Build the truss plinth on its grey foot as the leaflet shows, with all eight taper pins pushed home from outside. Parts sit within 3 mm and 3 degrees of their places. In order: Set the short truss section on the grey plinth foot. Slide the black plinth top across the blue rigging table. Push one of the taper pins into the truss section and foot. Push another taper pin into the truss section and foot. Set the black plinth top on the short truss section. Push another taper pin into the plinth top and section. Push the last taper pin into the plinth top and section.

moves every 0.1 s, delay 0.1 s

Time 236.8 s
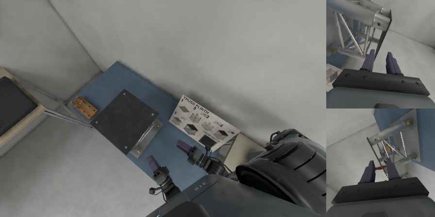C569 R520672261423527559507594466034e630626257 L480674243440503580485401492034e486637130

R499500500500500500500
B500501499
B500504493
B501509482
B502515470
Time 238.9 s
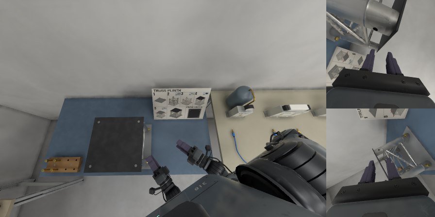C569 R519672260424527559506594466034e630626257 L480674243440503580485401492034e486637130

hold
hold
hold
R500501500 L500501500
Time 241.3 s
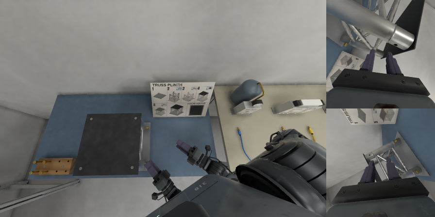C569 R519672260424527559507594466034e630626256 L478670235431503572478404483034e491633128

L469500458507489490500
L461501462506490490500
L456500469505491490500
L453500475505492490500
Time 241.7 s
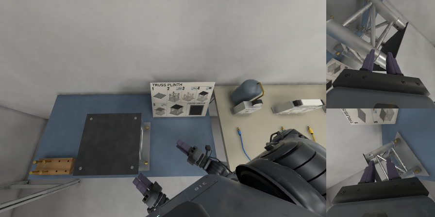C569 R519672260423527559507594466034e630626257 L463670217421509560467411470034e492624119

L451499481504493491500
L449498485504493491500
L449498489504494492500
L449498492504495492500
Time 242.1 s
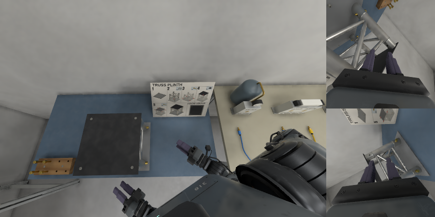C569 R519672260423527559507594466034e630626257 L441670209417516553459418460034e484620112

L448498494504495492500
L448497496504495493500
L448497499503495493500e469504497
L448498500503496493500e467504499
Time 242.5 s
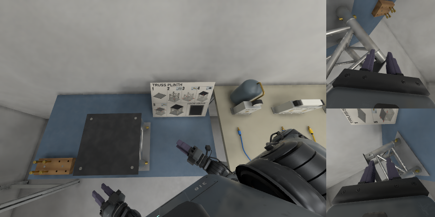C569 R519672260423527559507594466034e630626256 L417669207415523548453426452034e473619108

L447497501504496493500e468503500
L448498502504496493500
L449498504504496493500
L448498504504496493500
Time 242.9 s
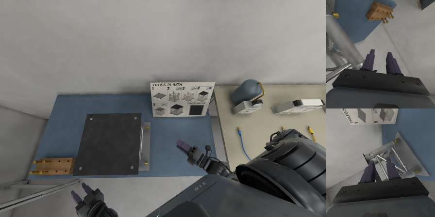C569 R519672260424527559507594466034e630626257 L394668208415529544448435445034e458621108

L448498504504496493500
L448499505503496493500
L449500506503497493500e459491506
L449500506504497493500e460488506
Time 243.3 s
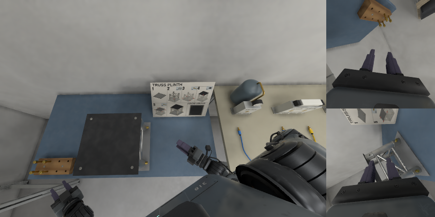C569 R519672260424527559507594466034e630626256 L370667210416536541445444438034e442620110

L448501506505496493500e464490508
L449502507505496492500
L449503508505496492500
L449504507505496492500
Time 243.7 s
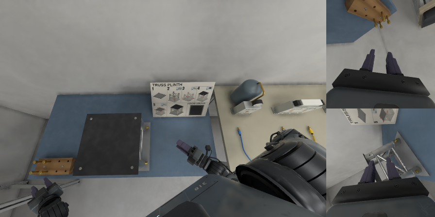C569 R519672260424527559507594466034e630626256 L347668213418542539444455431034e425616114

L450506507505496492500
L450507507505496491500
L451510507506496490500e479507524
L451513507507495490500e479509528
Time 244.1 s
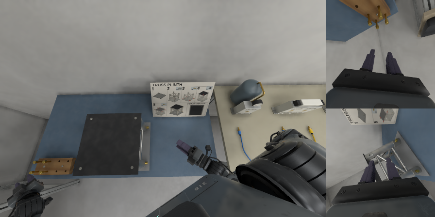C569 R519672260424527559507594466034e630626256 L324671217421549538444468424034e415617122

L452517507508494490500e480512532
L455521506508494489500
L459527504508495488500
L463534503508495489500
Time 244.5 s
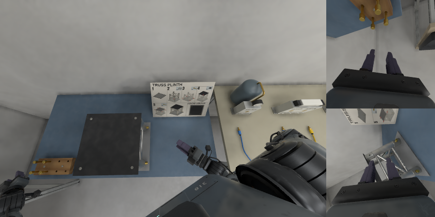C569 R519672260424527559507594466034e630626256 L302679219426557537447487416034e406622136

L473540502506496492500
L484544502504498495500
L493542501502499497500
L498536500
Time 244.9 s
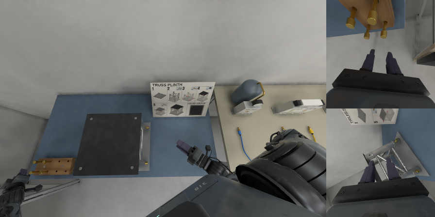C569 R519672260424527559507594466034e630626256 L291697220431561539451500413034e401627154

L501526500
L501516500
L501509500
L500505500
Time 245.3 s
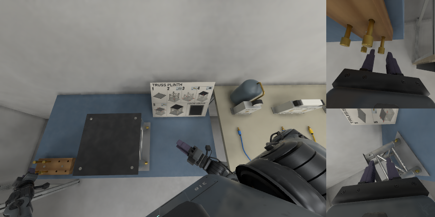C569 R519672260424527559507594466034e630626256 L291706220431562539451500413034e400630163

hold
L500501501
hold
L500501500
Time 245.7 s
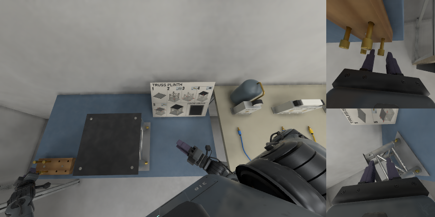C569 R519672260424527559507594466034e630626256 L291707220431562539451500413034e400630165

hold
hold
L500500500500500500476
hold
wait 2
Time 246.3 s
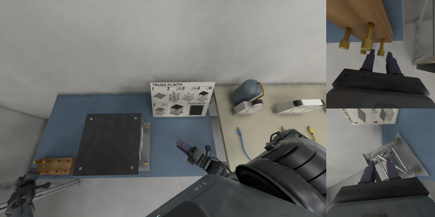C569 R519672260424527559507594466034e630626256 L291708220431562539451500413034e400630165

hold
hold
hold
L500494500
L500485500
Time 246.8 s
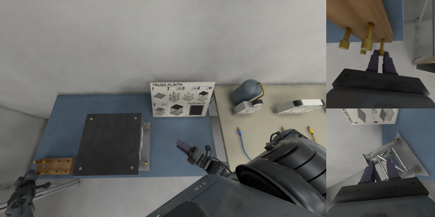C569 R519672260424527559507594466034e630626256 L291708220431562539451500413017e400630165

L500476500500501501500
L500470499501502501500
L504471497503506502500
L508473495506511503500
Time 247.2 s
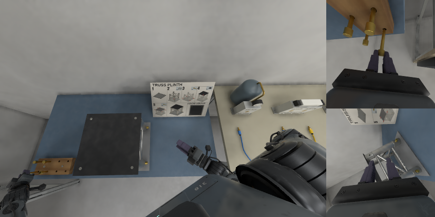C569 R519672260424527559507594466034e630626256 L292698220431561540450500413017e401628157

L519473489508513501500
L528471483510513497500
L536472481510511493500e513479453
L541474483508508489500
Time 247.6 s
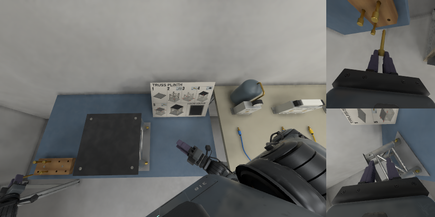C569 R519672261423527559507594466034e630626257 L300686215440555557436509424017e404623140

L544476486506505486500
L545477489506504484500
L544480493504503483500
L541482497503503483500
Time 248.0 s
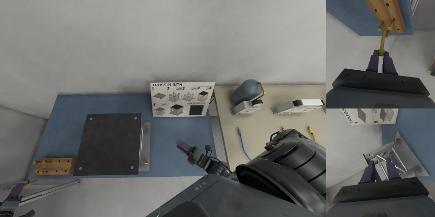C569 R519672260423527559507594466034e630626257 L319675208457559568434530431017e412615123

L538485502502502482500
L535487505501502481500
L532488507500502482500
L529490508500502482500
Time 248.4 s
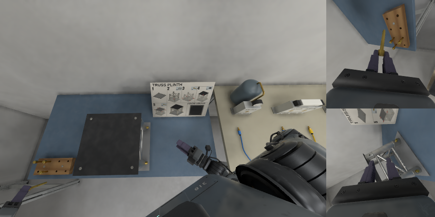C569 R519672260424527559507594466034e630626257 L336668209476567571442548434017e414611118

L527492511500502481500e487489504
L524493512499502482500
L522495513498502482500
L521496513498502482500
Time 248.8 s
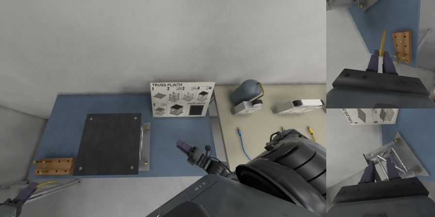C569 R519672260424527559506594466034e630626256 L349664213497571570455562435017e410607120

L519497514498503482500
L517498514498503482500
L515499513498503483500
L515500513497503483500
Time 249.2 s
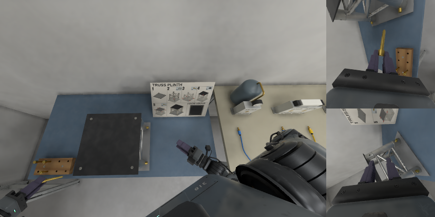C569 R519672260424527559506594466034e630626256 L357663219519571567471570434017e401603126

L515501513497504483500
L514501513497504483500
L512501512498503484500
L511502510498503486500e484487522
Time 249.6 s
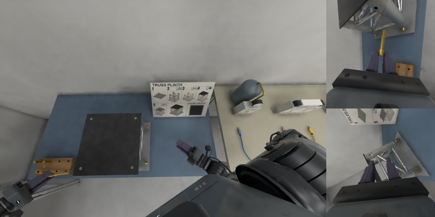C569 R519672260424527559506594466034e630626256 L364663225541566562487572432017e391597135

L512503509497503488500e486490521
L514504509497503489500e492497519
L516505509498502491500e495503514
L514504507499501494500e498503507
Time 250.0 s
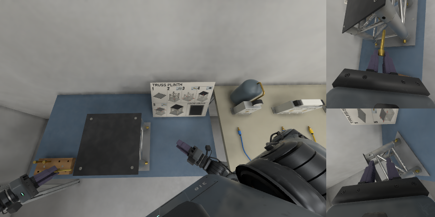C569 R519672260424527559506594466034e630626256 L369664229556559558498571430017e385593145

L510503504500501497500e500501502
L505502502
L502501501
L502501500
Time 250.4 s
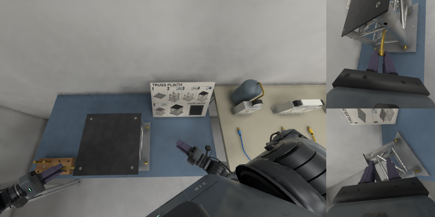C569 R519672260424527559507594466034e630626256 L374666232560556557501571429017e384594147

L501500500
hold
hold
hold
L506499500
